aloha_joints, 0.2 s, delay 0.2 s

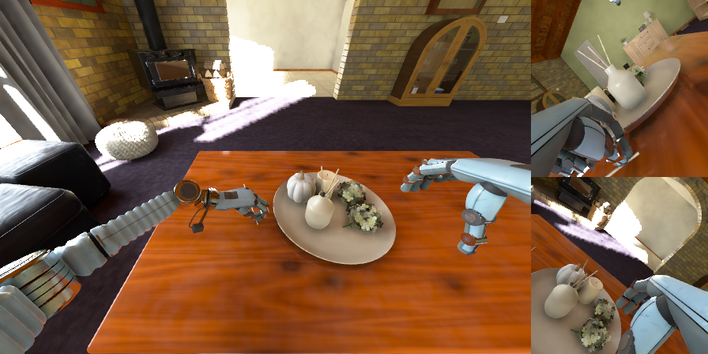R joints -27 86 81 144 75 -68 51, 518 -300 283, 0 0 -100, 100 0 0, 108, tips 16 23 126, 25 155 127, 7 155 127, -11 156 122, -28 156 103. L joints 71 53 -42 80 110 -44 -60, 702 33 33, 5 -18 -98, -30 93 -19, 0, tips 15 -88 123, 25 -93 126, 6 -94 126, -10 -65 58, -22 -62 51. Torso joints 22. Camera 311 0 526, 78 0 -63, 0 -100 0
[1.243, 0.918, -0.740, 1.398, 1.918, -0.765, -1.042, 0.00, 0.015, -0.088, 0.123, 0.025, -0.093, 0.126, 0.006, -0.094, 0.126, -0.010, -0.065, 0.058, -0.022, -0.062, 0.051, -0.476, 1.494, 1.406, 2.510, 1.304, -1.186, 0.885, 1.00, 0.016, 0.023, 0.126, 0.025, 0.155, 0.127, 0.007, 0.155, 0.127, -0.011, 0.156, 0.122, -0.028, 0.156, 0.103, 0.022]

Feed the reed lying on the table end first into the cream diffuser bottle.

[1.349, 1.017, -0.968, 1.424, 2.153, -0.622, -1.124, 0.00, 0.018, -0.102, 0.116, 0.023, -0.085, 0.123, 0.005, -0.085, 0.122, -0.010, -0.064, 0.058, -0.021, -0.062, 0.051, -0.477, 1.494, 1.403, 2.510, 1.301, -1.184, 0.886, 1.00, 0.016, 0.023, 0.126, 0.025, 0.155, 0.127, 0.007, 0.155, 0.127, -0.011, 0.156, 0.122, -0.028, 0.156, 0.103, 0.022]
